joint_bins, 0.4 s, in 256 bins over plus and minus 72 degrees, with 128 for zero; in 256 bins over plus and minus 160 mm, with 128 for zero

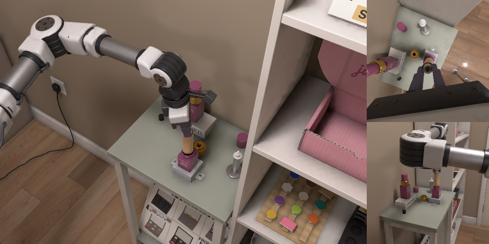R joints -31 96 81 108 88 87 145, 706 -215 207, 15 -13 -98, -68 -74 0, 22. Torso joints 633. Camera 217 -721 1095, 43 46 -77, 73 -68 0

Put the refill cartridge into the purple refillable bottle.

127 124 134 130 134 123 127 37 128
